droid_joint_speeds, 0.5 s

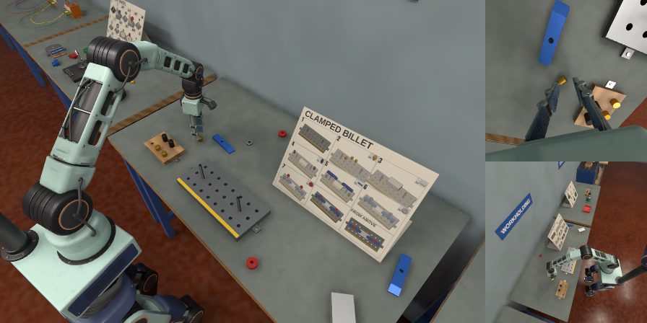R joints -6 48 6 81 2 51 -102, 599 122 61, -3 10 -99, -94 -34 -1, 36. Torso joints 406. Base. Camera -47 -609 869, 54 43 -73, 56 -82 -7

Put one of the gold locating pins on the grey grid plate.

[0.16, -0.15, 0.00, 0.38, 0.52, -0.43, 0.65, 0.74, 0.000, 0.000, 0.000, 0.000]
